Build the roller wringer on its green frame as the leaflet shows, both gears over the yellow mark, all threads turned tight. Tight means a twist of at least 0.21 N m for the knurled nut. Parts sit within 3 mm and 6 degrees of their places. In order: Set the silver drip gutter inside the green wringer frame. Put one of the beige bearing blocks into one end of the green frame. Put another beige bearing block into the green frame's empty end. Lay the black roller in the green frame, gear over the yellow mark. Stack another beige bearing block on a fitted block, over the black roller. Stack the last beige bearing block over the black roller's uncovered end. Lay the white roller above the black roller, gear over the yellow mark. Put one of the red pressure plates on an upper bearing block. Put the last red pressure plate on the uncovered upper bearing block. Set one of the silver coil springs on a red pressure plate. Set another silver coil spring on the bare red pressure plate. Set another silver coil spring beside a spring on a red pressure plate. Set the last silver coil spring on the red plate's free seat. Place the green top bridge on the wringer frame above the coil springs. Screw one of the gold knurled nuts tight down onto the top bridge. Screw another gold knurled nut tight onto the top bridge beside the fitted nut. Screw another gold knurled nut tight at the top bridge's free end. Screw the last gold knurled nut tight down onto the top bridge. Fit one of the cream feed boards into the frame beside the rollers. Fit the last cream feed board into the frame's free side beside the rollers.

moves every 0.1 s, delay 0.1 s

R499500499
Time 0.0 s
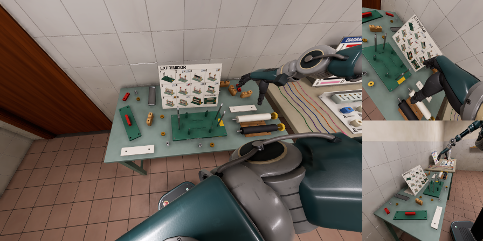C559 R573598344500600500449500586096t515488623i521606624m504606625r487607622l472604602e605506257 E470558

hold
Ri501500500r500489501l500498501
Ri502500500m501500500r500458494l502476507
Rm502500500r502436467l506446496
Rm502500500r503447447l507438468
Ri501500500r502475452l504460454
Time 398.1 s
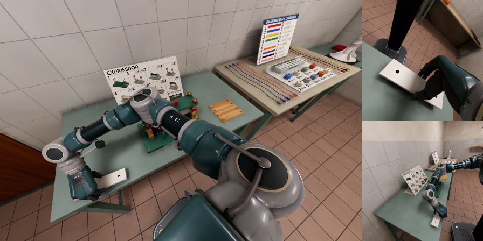C552 R420643273499600501547502412045t514495624i522556626m504555625r490540566l478539559e476573324 E457552

R535490522502499500500e532489526
R544488527502499500500e539485529
R548487530502499500500e546485529
R549487530502499500500e550487526
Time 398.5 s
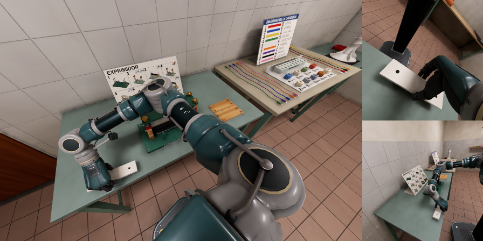C552 R434639283498600504548504412045t514495624i522556626m504555625r490540566l478539559e492568336 E457552

R550487530502499500500e551485522
R550488530502499500500e553485518
R549487531502499500500e556488514
R549487531502499500500e555489509
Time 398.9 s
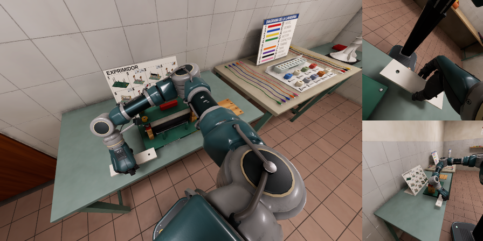C552 R455634297497600506549507413045t514495624i522556626m504555625r490540566l478539559e516562344 E457552

R549487530502499500500e556487505
R549487530503499500500e558487501
R549487530503499500500e558489496
R548487530502499500500
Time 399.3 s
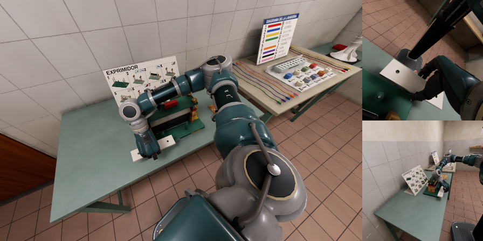C552 R476628311495599510550511414045t514495624i522556626m504555625r490540566l478539559e541556345 E457552

R545488529502499500500
R541489526502499500500
R533492522
R525496518502499499500
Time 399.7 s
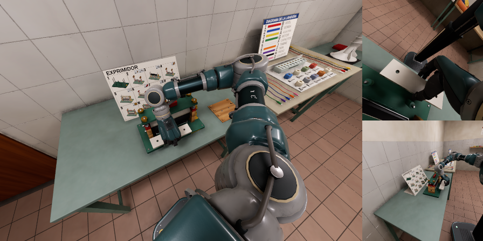C552 R495624323494599512551513415045t514495624i522556626m504555625r490540566l478539559e561555339 E457552

R513501512
R503506507
R499505503
hold
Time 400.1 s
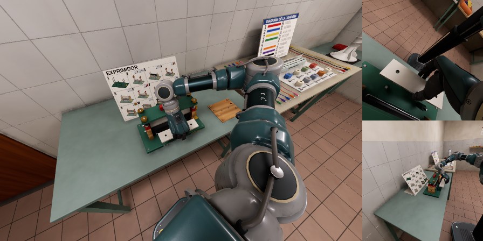C552 R500625329495599513552514416045t514495624i522556626m504555625r490540566l478539559e564556338 E457552

hold
hold
hold
hold
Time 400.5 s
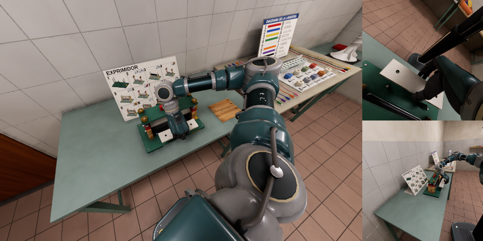C552 R500625329495599513552514416045t514495624i522556626m504555625r490540566l478539559e564556338 E457552

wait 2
R495500505
R491502512
R490503515499500500500
R491502514e491498504
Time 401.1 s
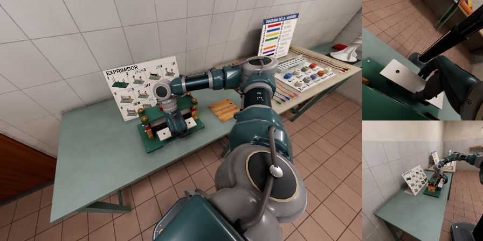C552 R497626333495599512552513415045t514495624i522556626m504555625r490540566l478539559e560556339 E457552

R493501510e492498504
R496502505500500500500e494500502
R498504502499500500500e497502501
R499505501499500499500e495501502
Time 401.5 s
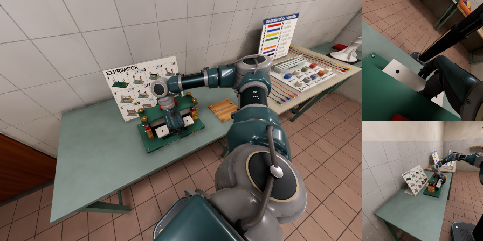C552 R495628336495599511552512415045t514495624i522556626m504555625r490540566l478539559e557556341 E457552

R499507501499500499500
R499507500498501499500
R500506499
R500505498499500500500
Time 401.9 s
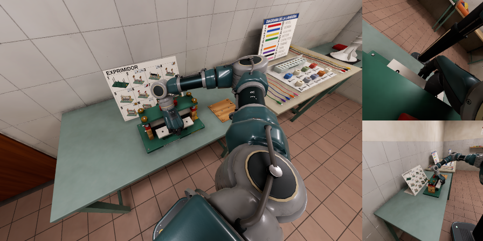C552 R495631337497600509551509415045t514495624i522556626m504555625r490540566l478539559e556556341 E457552

hold
hold
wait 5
R501499499501500500500t500508501i500496498m500498499
R501498499t500501500i500499500m500499500
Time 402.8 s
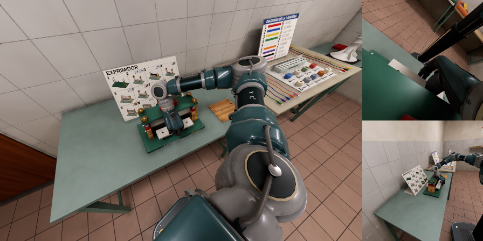C552 R495632337497600508552509415045t514495624i522556626m504555625r490540566l478539559e556557341 E457552

R500497498502500501500t500499500i500501500m500501500
R500495497502500501500t500498500i499502500m500502500
R503490493503500502500t500498500m500502499
R508484489504501502500t500498500i500503500m500503500
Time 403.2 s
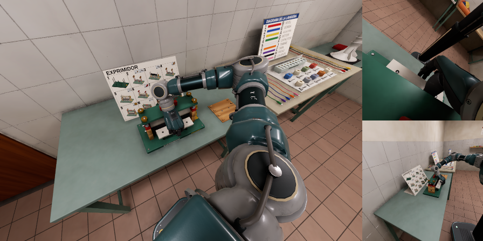C552 R495629336495599512551513415050t514493624i521558626m504557625r490540566l478539559e558556340 E457552

R518476487503504501500t501494499i500512500m500513500
R528473490500509500500t501495499i501518500m501522501
R541482504498519500500i501525500m501533500
R550494518497527499500i502534499m502528501
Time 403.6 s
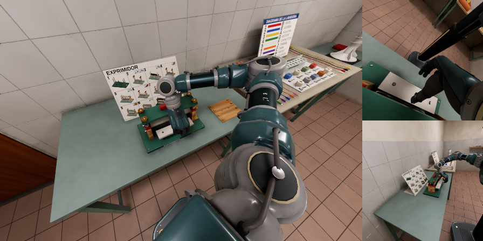C552 R505620333495599514543515411070t515487623i522571626m504573626r490540566l478539559e573555333 E457552

R552499526497531499500t500500501i501524500m501523500
R548497529497531500500
R542494532498531500500i500505499m501506499
R538491534498531500500
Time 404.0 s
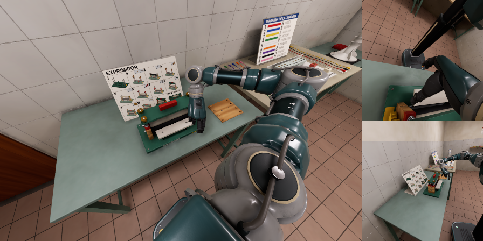C552 R526619345501600510498510401096t515487623i523600626m506601626r490540566l478539559e589556320 E457552

R533489537498530500500
R530487539498530501500
R525485541498531501500
R520483541498531501500
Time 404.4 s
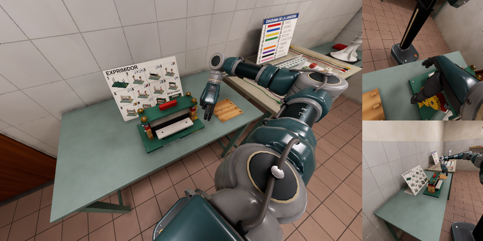C552 R540614362503600505453505412096t515488623i523602625m506602625r490540566l478539559e591556317 E457552

R512481541499529502500
R506480539500526502500
R500482534500522501500
R497484527500517501500t500501500
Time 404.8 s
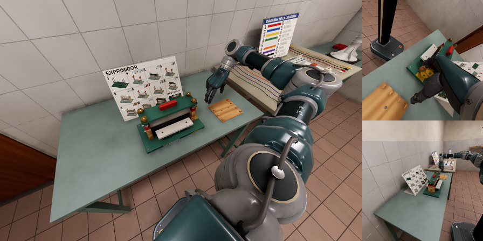C552 R545606380501600501421501439096t515488623i523602625m506602625r490540566l478539559e587555322 E457552

R496488518500512501500t500502501
R497492511501508500500t500503501
R498495505501504500500t500503501
hold
